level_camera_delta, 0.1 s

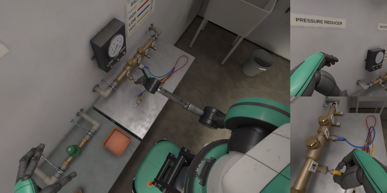R 12 855 475, -64 75 14, 56 34 76, 1, tips 14 36 124, 16 59 126, 7 45 63, -10 43 56, -22 42 51. L -211 502 14, 22 65 73, 71 40 -58, 96, tips 15 12 123, 21 -106 124, 4 -106 125, -13 -107 122, -28 -104 102. Base. Camera 990, 6 91 40, 100 -7 0

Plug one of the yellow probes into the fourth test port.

R496500501500500500499t503519493i504476490r500500500l501499501 L499500500 B500500500
